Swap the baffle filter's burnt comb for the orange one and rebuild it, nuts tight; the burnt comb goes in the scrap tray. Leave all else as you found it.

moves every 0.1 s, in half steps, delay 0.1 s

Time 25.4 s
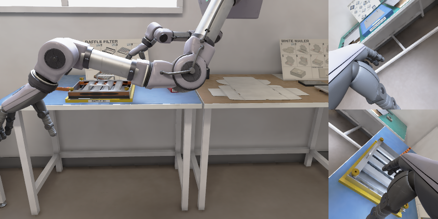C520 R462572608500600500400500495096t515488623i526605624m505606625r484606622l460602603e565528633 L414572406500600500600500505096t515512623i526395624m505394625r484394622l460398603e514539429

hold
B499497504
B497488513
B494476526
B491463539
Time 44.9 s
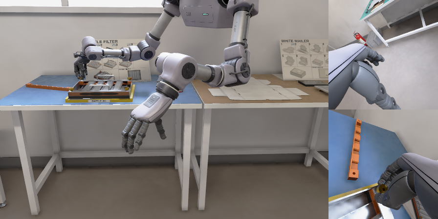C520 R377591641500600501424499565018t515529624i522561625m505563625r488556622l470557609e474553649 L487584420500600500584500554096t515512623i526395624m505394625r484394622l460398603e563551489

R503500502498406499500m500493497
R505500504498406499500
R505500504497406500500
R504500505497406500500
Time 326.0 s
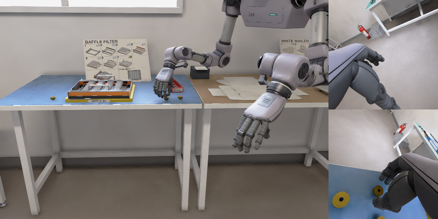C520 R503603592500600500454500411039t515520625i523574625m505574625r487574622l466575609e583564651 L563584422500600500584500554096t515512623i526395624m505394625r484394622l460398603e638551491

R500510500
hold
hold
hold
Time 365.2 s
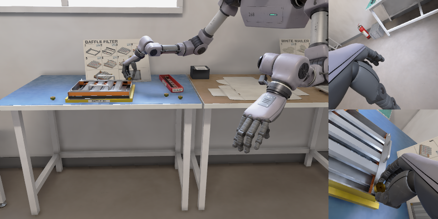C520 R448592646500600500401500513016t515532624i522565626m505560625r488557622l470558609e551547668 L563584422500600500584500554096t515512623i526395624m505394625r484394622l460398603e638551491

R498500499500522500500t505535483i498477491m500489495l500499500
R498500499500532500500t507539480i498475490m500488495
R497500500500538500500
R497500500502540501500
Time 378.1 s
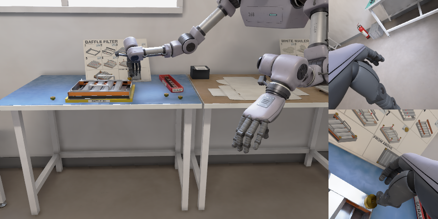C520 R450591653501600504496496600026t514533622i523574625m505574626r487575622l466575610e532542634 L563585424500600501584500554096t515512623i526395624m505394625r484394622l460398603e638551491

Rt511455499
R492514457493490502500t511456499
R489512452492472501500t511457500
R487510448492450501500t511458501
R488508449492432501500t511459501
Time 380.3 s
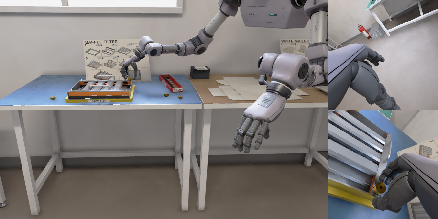C520 R448592645500600500401500512040t516519625i523574625m505574626r487575622l466575610e551547668 L563584422500600500584500554096t515512623i526395624m505394625r484394622l460398603e638551491

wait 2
Rt499501500m500498500r500498500
Rt499505500i500496501m500495500r500495500l501496500
Rm500495500r500495500
Rt500506500i500495500m500494500r500495500l501496500
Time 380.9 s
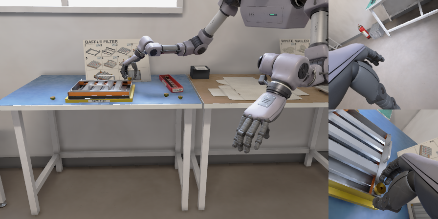C520 R448592645500600500401500512038t515520625i523573625m505572626r487573622l466574610e551547667 L563584422500600500584500554096t515512623i526395624m505394625r484394622l460398603e638551491

Rt500506500i499494500m500494500r500494500l501495500
Rt500506500i499493500m500494500r500495500l501495500
Rt500506500i499494500m500494500r500494500l501495500
Rt500505500i500497500m500494500r500494500l501494500
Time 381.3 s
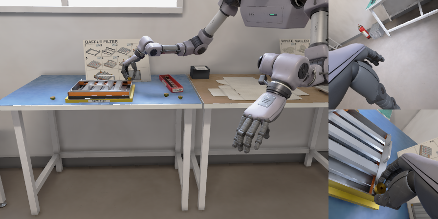C520 R448592645500600500401500512023t515528625i522566626m505565626r488566622l468568610e551547667 L563584422500600500584500554096t515512623i526395624m505394625r484394622l460398603e638551491

Rt500500499i500498499m500494499r501494500l501494500
Rt502514496i499490497m500497498r501494500l502493500
Rt503527489i499483494m500494496
Rt504532487i498481493m500493496
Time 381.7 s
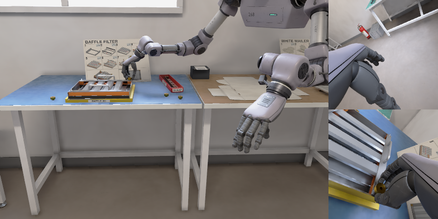C520 R448592645500600500401500512019t515529625i522564626m505561626r488558622l469560610e551547667 L562584422500600500584500554096t515512623i526395624m505394625r484394622l460398603e638551491

Rt504530488
R500500500500508500500t504530488i498480493m500491497
R500500500500518500500t505534485i498478492m500490496
R498500499500528500500t506537482i498476491
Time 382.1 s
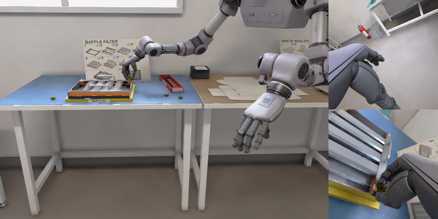C520 R448592645500600500401500514016t514531624i522564626m505561625r488556622l470558610e551548667 L563584422500600500584500554096t515512623i526395624m505394625r484394622l460398603e638551491

R498500499500534500500t507539481i498475490m500489495
R497500500500538500500
R499500502501540498500
R499500502501540498500
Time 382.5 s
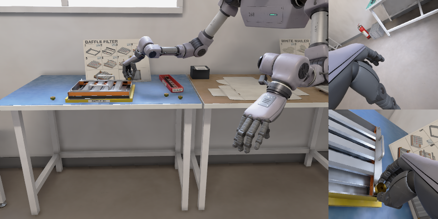C520 R448592645500600499407500537015t510532624i522563626m505561625r488556622l470558610e550550661 L563584422500600500584500554096t515512623i526395624m505394625r484394622l460398603e638551491

R499500502503540500500t513538481
R499500502502542501500
R499500502500540500500
R499498502500530500500t517538481
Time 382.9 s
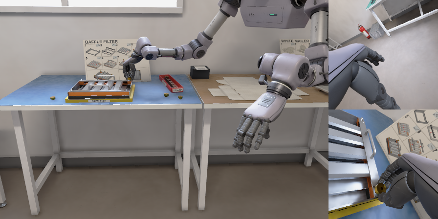C520 R448592645500600500422500562014t507533623i522563626m505561625r488556622l470558610e547551652 L563584422500600500584500554096t515512623i526395624m505394625r484394622l460398603e638551491

R495498496500522500500i498475490m500495498
R494498495500516500500
R494498495500514500500
R494498495500512500500t516536481i498474489m500497499
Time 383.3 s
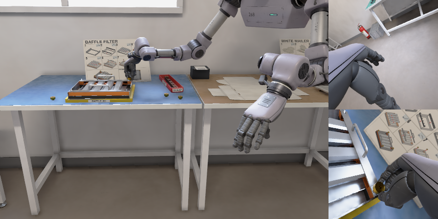C520 R449592646500600500434500575010t509535623i522563626m505555623r488556622l470558610e545551647 L563584422500600500584500554096t515512623i526395624m505394625r484394622l460398603e638551491

R489496494499512502500
R486496492499520502500t514532483i498474488m500499499
R486494492499532502500
R484494491499538502500
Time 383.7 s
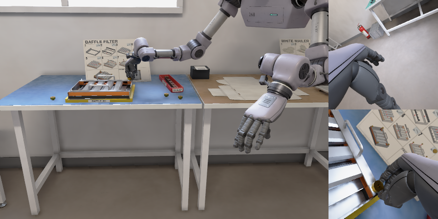C520 R450593646501600501444500583005t511537622i522563626m505552622r488556622l470558610e543550644 L563584422500600500584500554096t515512623i526395624m505394625r484394622l460398603e638551491

R483494492498538503500t508532483i498478491
R483494492498538503500t509535482i498475490m500496500r500498500l500498500
R482492491499540502500r500497500l501497500
R482492487499540502500t510525486m500492497r500497500l501496500
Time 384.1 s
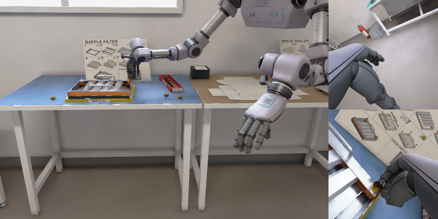C520 R450593647500600501469499595000t509547619i521558624m505555623r488556622l470557610e538547637 L563584422500600500584500554096t515512623i526395624m505394625r484394622l460398603e638551491

R490494483499538502500t507518490i498481492m500486494r500496500l501496500
R493496482497524500500
R492496484497510500500i498481491m500484493
Rt508517489i498480490m500483493r500498500l500498500
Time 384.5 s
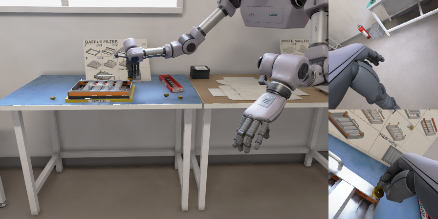C520 R449593648501600501495499600000t511556616i521554624m505561626r489551622l471553610e531541631 L563584423500600500584500554096t515512623i526395624m505394625r484394622l460398603e638551491

Rt504484508i500502501m500496499r500500499l500500499
R496500495500500500500t503487508m500493499
Rm500491498r500501500l500501500
Rm500491498
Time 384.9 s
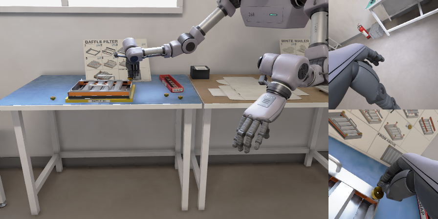C520 R449592648501600502497498600000t511554619i521556625m505560627r489550621l471551609e531541631 L563584423500600500584500554096t515512623i526395624m505394625r484394622l460398603e639551491

R498504489t505500500i499492497m500492496
Rt506513493i499484494m500488494
Rt505508495i499488495m500491494r500502500l499503500
Rt504490502i500503499m500502497r499511501l498510501
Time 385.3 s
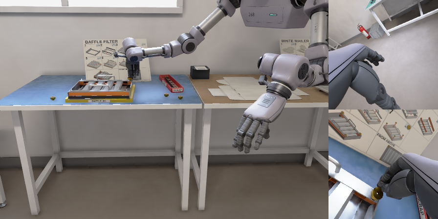C520 R449592648501600502497498600000t512554620i521554625m505559628r489551622l471552609e531541631 L563584422500600500584500554096t515512623i526395624m505394625r484394622l460398603e639551491

Rt501470505i502517501m500511498r498519501l496519500
Rt503464505i502521501m500515499r498521500l497515500
Rt500462506m500512500r499513499
Rt502460505l499507499
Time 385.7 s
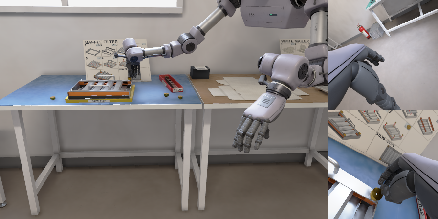C520 R449592649501600503497497600005t513549618i522567626m505569626r487569623l467568610e531541632 L563584423500600500584500554096t515512623i526395624m505394625r484394622l460398603e638551491

Rt504459506i500501500
Rt505455506
Rt505451505l500501500
Rt505448504
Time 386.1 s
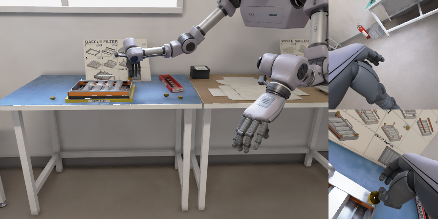C520 R450592651501600503497497600019t514541618i523574626m505575626r487574622l466575609e531541632 L563585423500600500584500554096t515512623i526395624m505394625r484394622l460398603e638551491

Rt506449503
Rt508451502
Rt509451501
hold
Rt510451501
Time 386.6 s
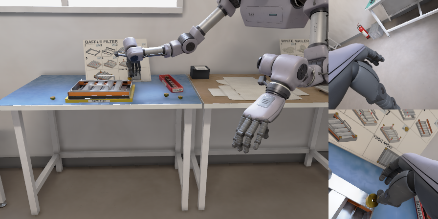C520 R450591652501600504497496600023t515536621i523574626m505575626r487574622l466575609e531541633 L563585424500600501584500554096t515512623i526395624m505394625r484394622l460398603e638551491

Rt510453501
Rt510454501
Rt510455501
Rt510456501
R488510456490482503500t510457502
R487508450490462503500t510458502
R486508449492442501500t510458503
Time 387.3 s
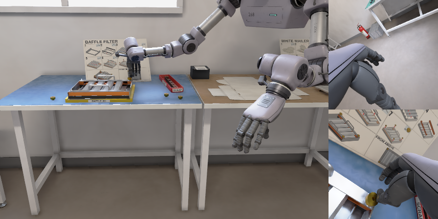C520 R450591652501600503490497599021t516538620i523574626m505575626r487574622l466575609e532542634 L563585424500600501584500554096t515512623i526395624m505394625r484394622l460398603e638551491

R487506450492426501500t510457503
R490506453492418501500t510457504
R494506455493414502500
R498508456493412500500t510458504
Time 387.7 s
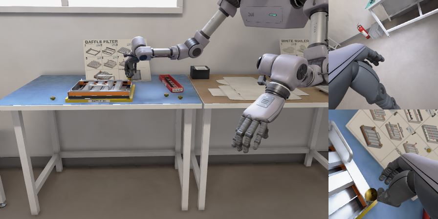C520 R448591651501600503443498582020t515540619i523574626m505575626r487574622l466575609e541549644 L563585424500600501584500554096t515512623i526395624m505394625r484394622l460398603e638551491

R502510457493412500500t511459503
R506516462493414500500
R504506491497414500500t498501501
R500496507499436502500t491516502
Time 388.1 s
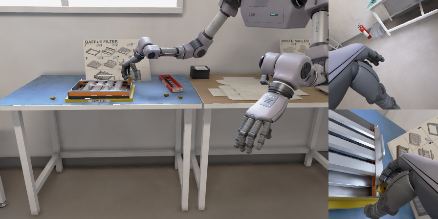C520 R448593643500600500405500532060t525500623i523574626m505575626r487574622l466575609e549550658 L564584420500600500584500554096t515512623i526395624m505394625r484394622l460398603e639551491

R498496503499468502500t491518501
hold
hold
Rt499502500
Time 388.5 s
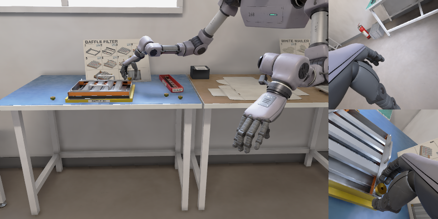C520 R448592645500600500401500512042t516518625i523574626m505575626r487574622l466575609e551548667 L563584421500600500584500554096t515512623i526395624m505394625r484394622l460398603e639551491

hold
R500500500
R500500503
hold
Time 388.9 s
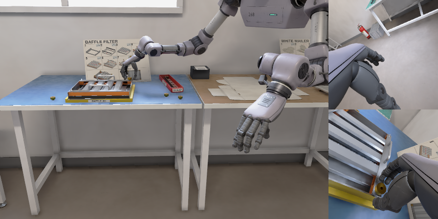C520 R448592645500600500401500512041t515519625i523574626m505575626r487574622l466575609e551548667 L563584422500600500584500554096t515512623i526395624m505394625r484394622l460398603e638551491

hold
hold
R500500497t500501500i500499500m500499500l500499500
R498500496t500505500i500495500m500495500r500496500l501496500
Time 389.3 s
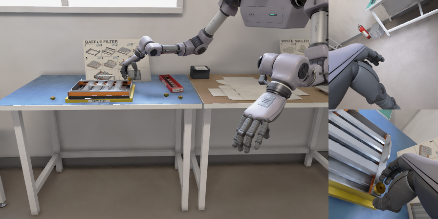C520 R448592646500600500401500512040t515519625i523574626m505575626r487574622l466575609e551547668 L563584422500600500584500554096t515512623i526395624m505394625r484394622l460398603e638551491

R498500493t500506500i499494500m500494500r500495500l501495500
R496500495t500506500i499494500m500494500r500495500l501495500
Rt500505500i499494500m500494500r500495500l501495500
Rt500505500i499494500m500494500r500495500l501495500
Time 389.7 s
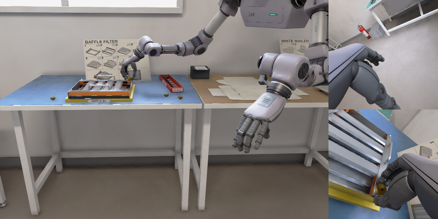C520 R448592645500600500401500512028t515525625i522567626m505568626r487569622l467570609e551548667 L563584422500600500584500554096t515512623i526395624m505394625r484394622l460398603e638551491

Rt500506500i499494500m500494500r500495500l501496500
Rt500500499i499493500m500494500r500495500l501496500
Ri500498499m500494499r500495500l501496500
Rt501511497i500494498m500497498r501494500l501494500
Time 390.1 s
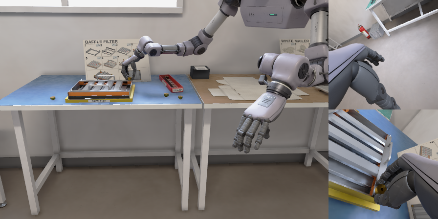C520 R448592645500600500401500512021t515526625i522562626m505562626r488563622l468564609e551548666 L563584422500600500584500554096t515512623i526395624m505394625r484394622l460398603e638551491

R503502500500502500500t503528491i499487495m500495497r501493500l501493500
R503500500500510500500t505541483i498480492m500491496
R500500500500518500500t506542480i498477490m500488495
R497500500500522500500m500487494
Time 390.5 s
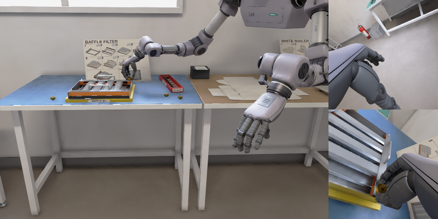C520 R448592644500600500401500517017t513530624i522562626m505563626r488555622l470557609e551548666 L563584422500600500584500554096t515512623i526395624m505394625r484394622l460398603e638551491

R497500500500524500500
R498500503501524498500
R498500503501522498500t511539480m500485493
R498500503500516500500
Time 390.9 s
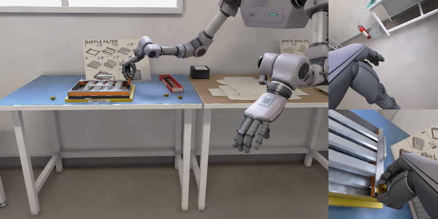C520 R448592644500600500405500532016t510531624i522561625m505563626r489555622l470557609e550550661 L563584422500600500584500554096t515512623i526395624m505394625r484394622l460398603e639551491

hold
hold
hold
hold
R499500504503512500500
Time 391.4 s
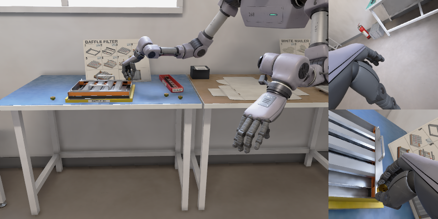C520 R448592644500600499407500537015t514531624i522560625m505564626r489555622l470557609e550550659 L563584422500600500584500554096t515512623i526395624m505394625r484394622l460398603e638551491

R498500506503522500500
R498500506501528498500
R500500507500528500500
R500500507500528500500t510538481i498480491m500482492
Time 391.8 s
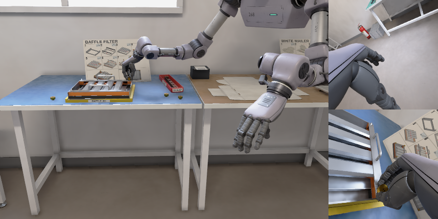C520 R448592643500600500414500550015t512532624i522559625m505565626r489555622l470557609e548551655 L563584421500600500584500554096t515512623i526395624m505394625r484394622l460398603e638551491

R501500508501530498500
R501500508501530498500
R503500510503528500500t506534483i499485493m500480491
R508502506501518498500t498521488i499484493m500485494r500494497l500498500
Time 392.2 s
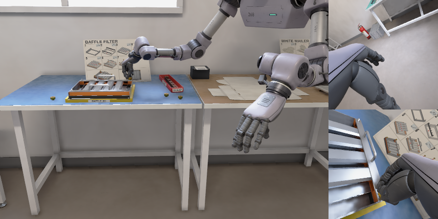C520 R446592644499600499425500566000t523549618i521554623m505562626r489555622l470557609e546551650 L562584422500600500584500554096t515512623i526395624m505394625r484394622l460398603e638551491

hold
Rt498521488i498481492l501498500
Ri498480491m500485494r500497499l500498500
Rt498522487i498479490m500484493
Rl500498500
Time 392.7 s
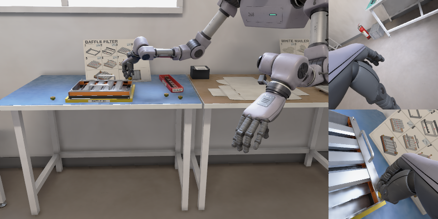C520 R446592644499600500429500570000t522550619i521556625m505562627r489553621l471553609e545551647 L562584422500600500584500554096t515512623i526395624m505394625r484394622l460398603e638551491

Ri498478490r500497499
hold
Rt499522487i498479490m500484493
R506502505t497511494i499488494m500491495r500503500l499505501
R505498504t494488503i501505499m500503498r499509500l497513501
R504494505t493472505i502517500m500512498r498521501l496517500
R502490504t493470506i502517501m500513500r498518501l496517499
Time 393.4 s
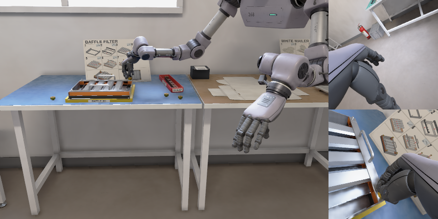C520 R446591644499600500429500570000t522547619i522559624m505563625r488559621l469561610e544550647 L562584422500600500584500554096t515512623i526395624m505394625r484394622l460398603e638551491

R505490504t492471505
R502486501t495484501m500503500r500504500
R498474499t499496500i500501500
R502464497500498500500t501502500
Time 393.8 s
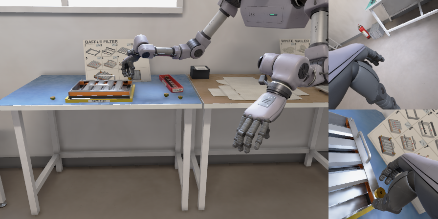C520 R447588645500600500429500570044t514515625i523574626m505575625r487574622l466575609e544550648 L563584422500600500584500554096t515512623i526395624m505394625r484394622l460398603e639551491

R526462485500488500500t501504500
R551468468500476500500
R574480455500468500500
R583492450500464497500
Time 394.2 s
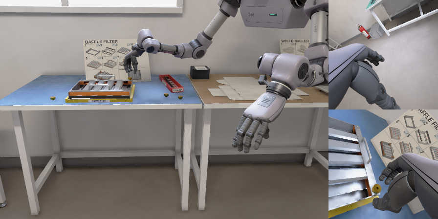C520 R454581640499600500421499562040t515519625i523574626m505574625r487575622l466575609e547551651 L563584422500600500584500554096t515512623i526395624m505394625r484394622l460398603e638551491

R581500448500464497500
R580502450498462499500
R579502452498462499500
R576502452498462499500
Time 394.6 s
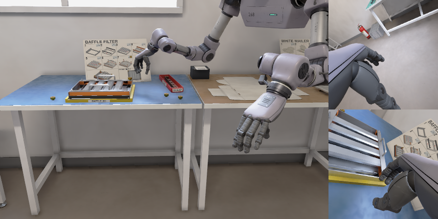C520 R470580629499600500408499539040t515519625i523574626m505574625r487575622l466575609e561557656 L563584422500600500584500554096t515512623i526395624m505394625r484394622l460398603e638551491

R573500452498462499500
R573502452498462499500
R571502456500462497500
R571502456500462497500
